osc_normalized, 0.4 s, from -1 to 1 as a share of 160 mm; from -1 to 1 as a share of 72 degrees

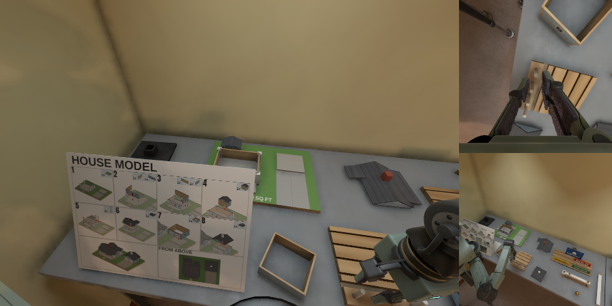R 459 -179 854, 0 0 -100, 86 51 0, 24. Base. Camera 232 35 1318, 67 31 -67, 42 -91 0

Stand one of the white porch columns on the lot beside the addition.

[0.007, 0.003, -0.090, 0.000, 0.000, 0.000, 0.60, 0.000, 0.000, 0.000]
